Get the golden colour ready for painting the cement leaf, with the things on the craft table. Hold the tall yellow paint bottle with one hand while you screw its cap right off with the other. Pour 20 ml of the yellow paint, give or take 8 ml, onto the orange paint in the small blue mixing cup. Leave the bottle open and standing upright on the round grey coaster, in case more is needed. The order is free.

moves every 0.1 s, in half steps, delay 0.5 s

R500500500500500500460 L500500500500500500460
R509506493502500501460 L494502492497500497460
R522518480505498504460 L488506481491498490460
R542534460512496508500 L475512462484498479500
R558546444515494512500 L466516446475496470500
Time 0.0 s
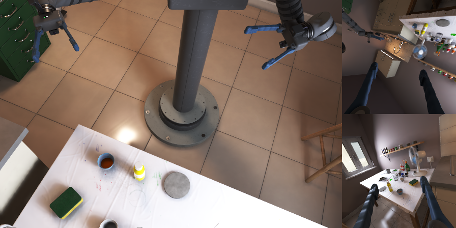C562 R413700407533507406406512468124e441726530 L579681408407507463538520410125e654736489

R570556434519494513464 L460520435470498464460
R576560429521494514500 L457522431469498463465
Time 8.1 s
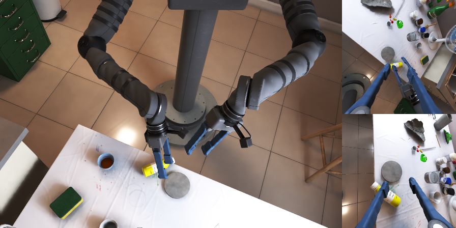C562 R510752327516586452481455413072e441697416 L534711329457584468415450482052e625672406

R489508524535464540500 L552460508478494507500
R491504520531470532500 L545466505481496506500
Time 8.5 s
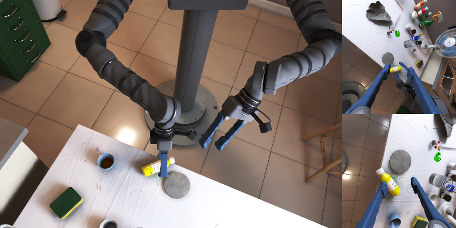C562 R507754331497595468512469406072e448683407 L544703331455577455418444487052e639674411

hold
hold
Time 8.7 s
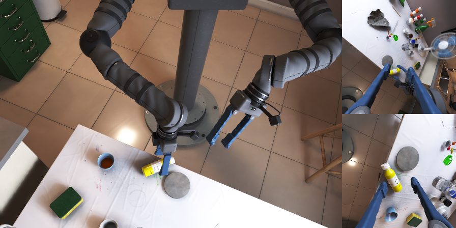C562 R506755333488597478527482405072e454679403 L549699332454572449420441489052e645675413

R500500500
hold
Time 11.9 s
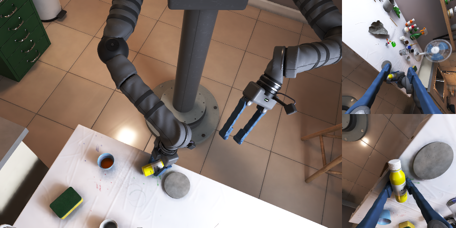C562 R501772334477597489543500410036e464684401 L555695332453567442421439492052e650675416

R508474490475514463500 L451522500517508493500
R510478489472520458500 L454522498517506493500e439488476
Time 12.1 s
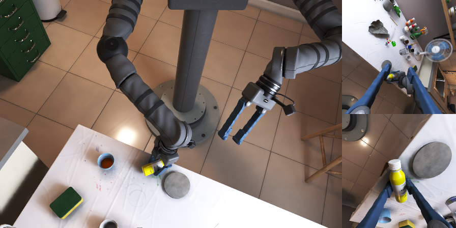C562 R501769334477597489543500410036e462681401 L553696332453568444421440492052e648675415

R509478486474524455500 L454522498517506493500
R509478486477526451500 L453520500517506493500
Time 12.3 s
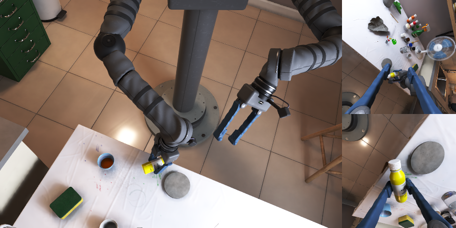C562 R501762334478597488543498410036e459679401 L549697332454572448419442491052e643673412

R508478488480526450500 L451520500515508493500
R508476488480526450500 L454520498515508493500
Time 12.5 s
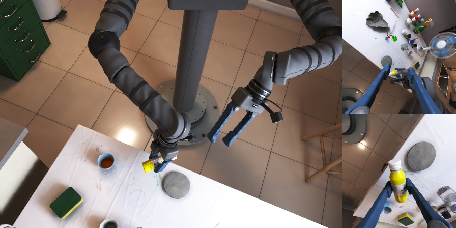C562 R502759333486597482540489409036e452680404 L545699332454576454418444490052e638671410

R510478489482524449500 L454522498515508493500
R508478488485522448500 L454520498517508493500
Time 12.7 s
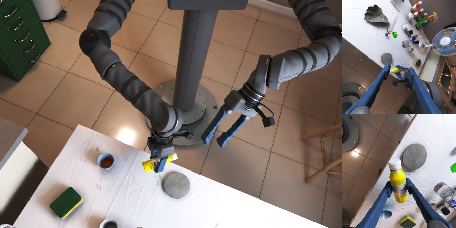C562 R503757332497597475531477408036e445683408 L541701332455579459417446488052e633671408

R508476490485522446500 L454522498517506493500
R508476490488520445500 L454524498515506493500
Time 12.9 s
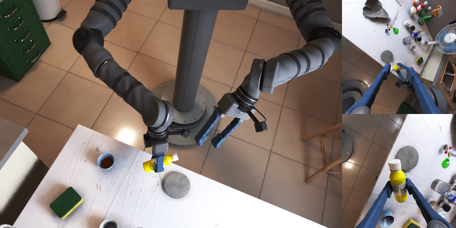C562 R503755331509594468519466408036e439687413 L536703332456582464415449487052e627669406

R510476491490520445500 L458526498513506494500
R508476490492518444500 L461528497510506495500
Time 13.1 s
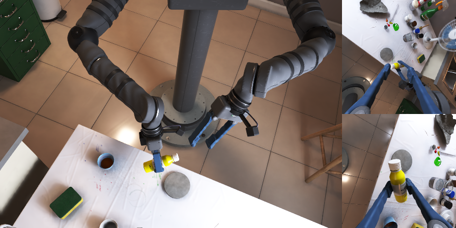C562 R504753330520590461506459409036e434691418 L532705332457585469414451487052e621667404

R508474490494516445500 L465534496508504496500
R508474490494512445500 L467536497508504496500
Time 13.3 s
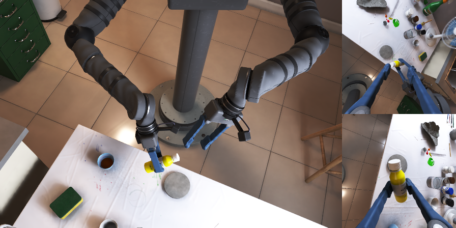C562 R505751329531584455493455411036e430695423 L528707331458587475412454487052e613665403

R505478491496510452500 L473534497
R505486493498508463500 L480526495
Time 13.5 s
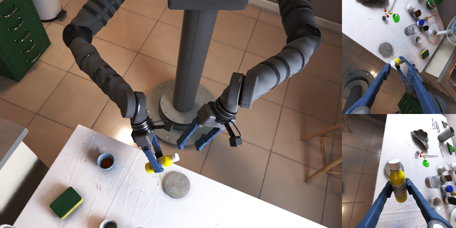C562 R506748328542576450479454414036e428699428 L524709331459589480411456486052e606664403

R501490496499504478500 L491516497
L496506499500500500500
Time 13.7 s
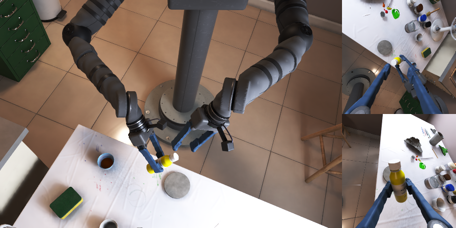C562 R507746327551567446467457416036e426702433 L520712331460590484410458487052e600664403

hold
hold
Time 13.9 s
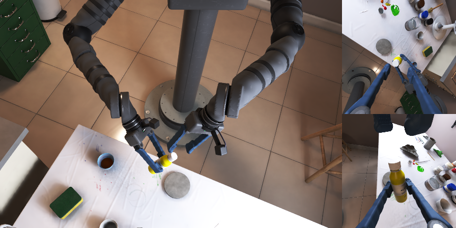C562 R507744326559557443457462418036e426706436 L517715331461591487410459487052e594664404

hold
L494514498502496501500
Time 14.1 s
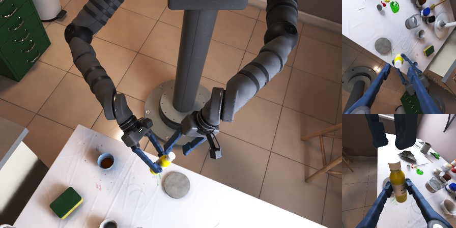C562 R508743325564550441451467419036e426708438 L516718330461591488410460487052e592665404

L489526494504494499500
L483536494506492500500
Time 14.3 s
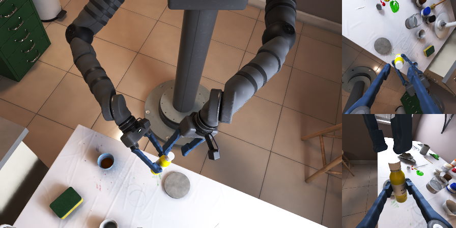C562 R508742325565548441450468419036e426708438 L516718330461591488410460487052e592665404

L483534494506492500500
L487530495504490501500
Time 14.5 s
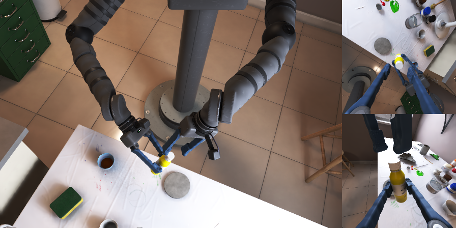C562 R508742325565548441450468419036e426708438 L516718330461591488410460487052e592665404

R500500500 L491524495504490501500
hold
